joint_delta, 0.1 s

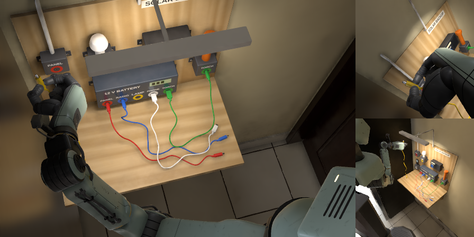R joints -31 38 115 -56 -95 109, 719 157 1420, 94 16 -32, 11 -98 -14, 0, tips 23 42 129, 25 66 131, 8 54 76, -13 51 67. Torso joints 789. Base. Camera 134 317 2405, 29 -32 -90, -64 -76 7

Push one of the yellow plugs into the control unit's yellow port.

Rt500505498i501494497m500500500r500500500 B500500500
